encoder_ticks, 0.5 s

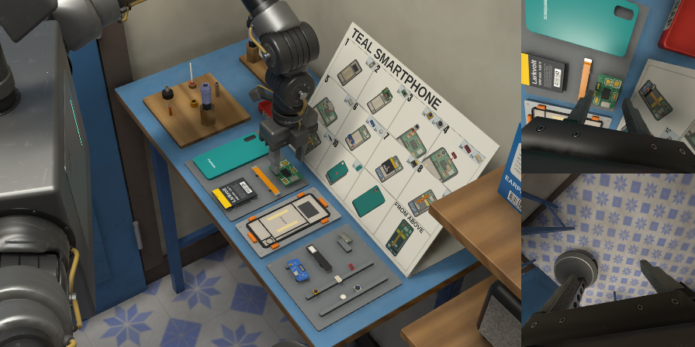R joints -15 121 7 119 -67 21 130, 373 -515 1058, 0 0 -100, 0 -100 0, 110. L joints 100 30 -125 104 -59 2 94, 505 256 865, 0 1 -100, 92 40 0, 52. Torso joints 744. Base. Camera 260 -795 1939, 12 69 -72, 98 -19 -1
1879,3425,2133,3404,1291,2291,3525,110,3187,2394,622,3230,1374,2066,3123,52,744,0,0,2048

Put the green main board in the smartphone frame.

1879,3426,2133,3404,1291,2291,3526,110,3174,2397,619,3228,1387,2057,3096,52,744,0,0,2048
